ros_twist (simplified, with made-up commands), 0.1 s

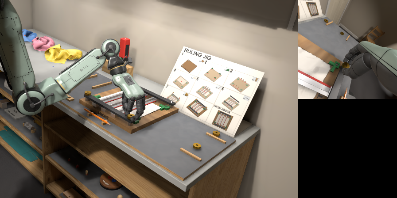R 456 -245 841, 1 1 -100, -2 -100 -1, 21, tips 20 36 148, 31 76 150, 8 77 150, -13 51 67. Base. Camera -349 -937 1406, 72 55 -42, 65 -75 12

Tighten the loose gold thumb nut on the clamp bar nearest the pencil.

twist: {linear: {x: 0.001, y: -0.001, z: 0.004}, angular: {x: -0.02, y: -0.02, z: 0.60}}
gripper: {position: 0.008}
thumb: {thumb_x: -0.004, thumb_y: -0.045, thumb_z: 0.010}
index: {index_x: 0.005, index_y: 0.030, index_z: 0.010}
middle: {middle_x: 0.000, middle_y: 0.035, middle_z: 0.015}
ring: {ring_x: 0.000, ring_y: 0.000, ring_z: 0.000}
cmd_vel: {linear: {x: 0.000, y: 0.000}, angular: {z: 0.00}}
